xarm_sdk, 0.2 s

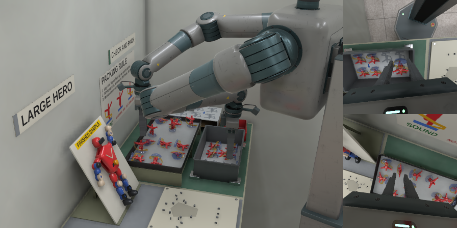R 632 29 162, -4 2 -100, 52 -85 -4, 27. L 303 -111 113, 0 -2 -100, -43 90 -2, 48. Base. Camera -278 1175 907, 51 -75 -41, -82 -57 2
right.set_servo_cartesian([632.2, 28.7, 162.1, -177.8, 1.0, 31.4])
right.set_gripper_position(183)
left.set_servo_cartesian([302.9, -110.8, 113.3, -179.0, -0.2, -154.3])
left.set_gripper_position(320)
base.move(0.0, 0.0, 0.0)

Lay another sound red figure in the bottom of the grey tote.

right.set_servo_cartesian([639.9, 36.2, 162.8, -180.0, 0.1, 31.4])
left.set_servo_cartesian([293.2, -116.8, 111.1, -180.0, 0.0, -152.3])
left.set_gripper_position(293)
